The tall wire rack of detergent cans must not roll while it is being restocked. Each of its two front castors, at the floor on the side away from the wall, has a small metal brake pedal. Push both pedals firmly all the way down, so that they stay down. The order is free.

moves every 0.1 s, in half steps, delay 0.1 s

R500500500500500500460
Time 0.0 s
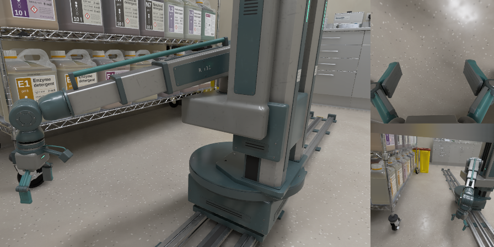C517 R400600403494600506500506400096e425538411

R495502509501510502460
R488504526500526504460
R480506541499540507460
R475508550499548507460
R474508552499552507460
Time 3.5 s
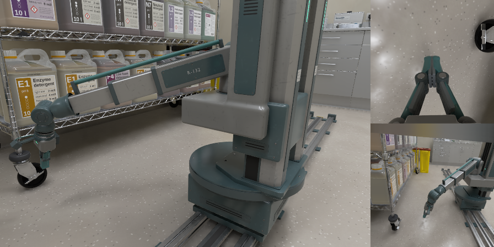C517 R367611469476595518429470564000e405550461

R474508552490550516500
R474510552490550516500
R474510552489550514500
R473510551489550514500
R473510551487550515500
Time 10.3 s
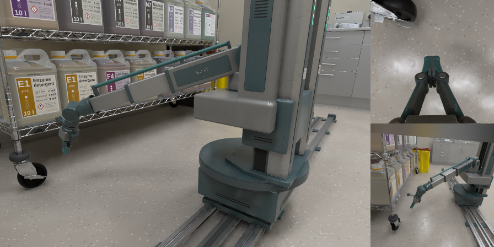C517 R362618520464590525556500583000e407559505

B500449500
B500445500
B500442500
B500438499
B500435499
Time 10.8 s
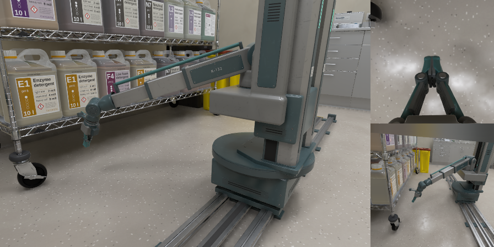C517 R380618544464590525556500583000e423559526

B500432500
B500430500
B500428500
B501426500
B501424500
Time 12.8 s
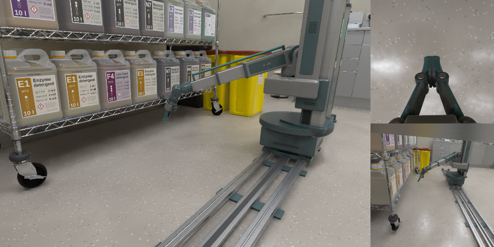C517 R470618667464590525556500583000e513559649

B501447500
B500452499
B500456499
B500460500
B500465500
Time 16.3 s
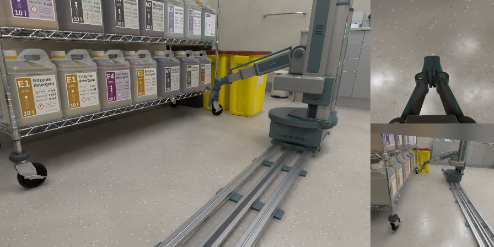C517 R558618788472590532576500565000e591558754

R587500620500510500500
R587500620500510500500
R587500620500510500500
R587500620502510499500
R587500620502512499500
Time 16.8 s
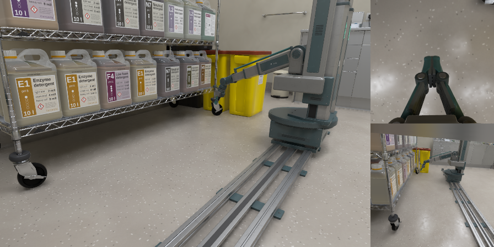C517 R574619810473590534579501561000e604558773

R586500618502512499500
R588500617502512499500
R588500617502510499500
R589500619500510500500
R586502618500510500500
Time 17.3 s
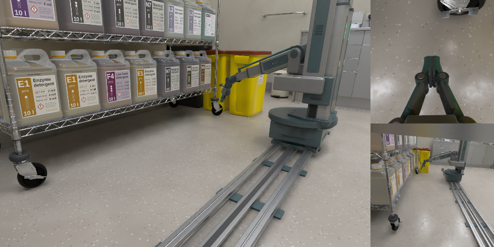C517 R592618835476590536584500554000e617559793

R580502610500510500500
R568500596502508499500
R547500564502506499500
R526498536
hold
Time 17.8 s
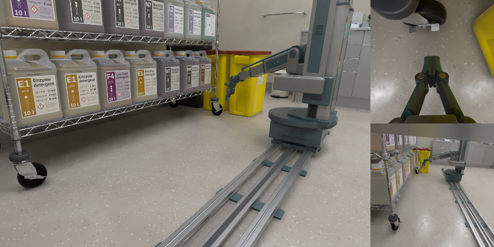C517 R605619854478590538587500550000e628559811

hold
hold
hold
R489516519500502500500
R480532541
R468550562500504500500
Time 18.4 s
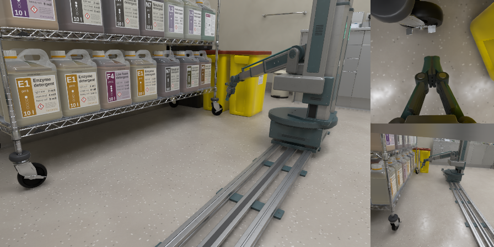C517 R606619856479590538587500549000e629560813

R464562573500506500500
R465572570
R471582560
R482580540
R490572520
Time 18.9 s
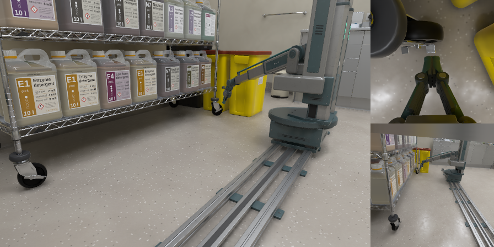C517 R600631868480590539588500547000e622571825

R497560508
R504554503
R506548504
R509546505
R508556503
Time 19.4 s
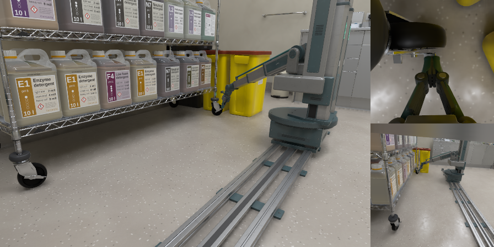C517 R599642871480590539589500546000e621581828

R504560503
R501556502498500501500
R500554500
R500542500
hold
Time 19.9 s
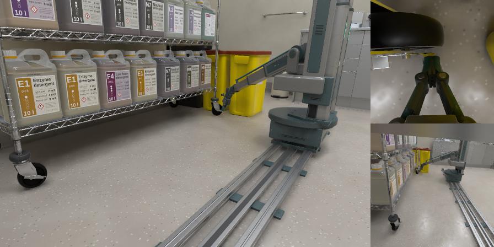C517 R600649872479589540589500546000e622588829

R500532500
hold
hold
R499498498
R502464495
R508428480
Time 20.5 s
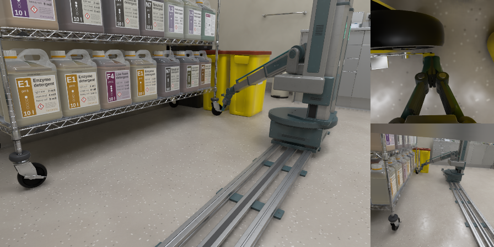C517 R601649871479589540589501546000e622588828

R514398464499500498540
R528392442500500500540
R535402425500500500540
R541408416500500500540
R542412413500500500540
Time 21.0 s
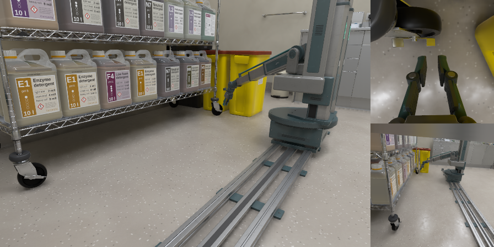C517 R604633864479590539589500546019e625573821

R543412410500500500540
R542414413500500500540
R539422419500500500536
R533434431
R522456454
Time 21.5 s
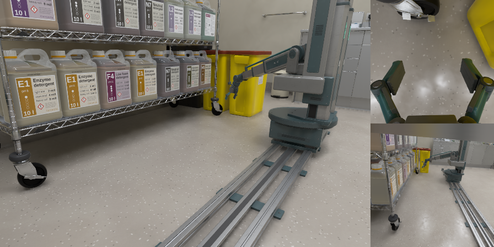C517 R612616847479590539589500546088e634557803

R513476476
hold
hold
hold
hold
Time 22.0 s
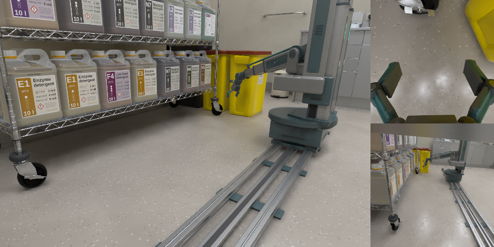C517 R615610841479590539589500546096e637551797

hold
hold
hold
hold
hold
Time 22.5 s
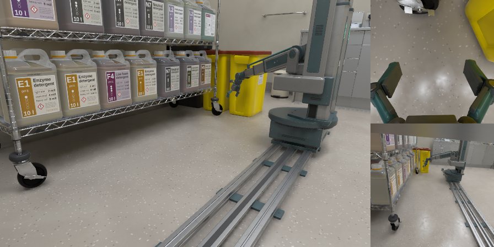C517 R615610841479590539589500546096e637551797

done
